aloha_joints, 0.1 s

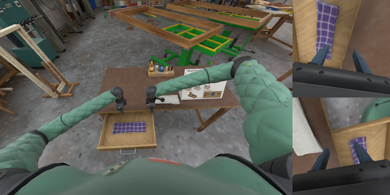R joints 80 34 -115 116 -113 69 -1, 583 -70 924, 0 -3 -100, -100 0 0, 65. L joints 30 43 -54 119 49 -99 149, 585 176 925, 0 0 -100, 100 -1 0, 65. Torso joints 887. Base. Head -3 52. Camera 140 -3 1639, 61 -3 -79, -5 -100 0
[0.525, 0.747, -0.945, 2.080, 0.857, -1.721, 2.600, 0.59, 1.400, 0.597, -2.003, 2.031, -1.966, 1.208, -0.019, 0.60, 0.887, 0.000, 0.000, 0.000, -0.049, 0.899]

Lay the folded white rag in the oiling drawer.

[0.579, 0.644, -0.971, 2.003, 0.836, -1.756, 2.607, 0.59, 1.423, 0.661, -2.015, 1.999, -1.947, 1.194, -0.107, 0.60, 0.889, 0.000, 0.000, 0.000, -0.048, 0.899]
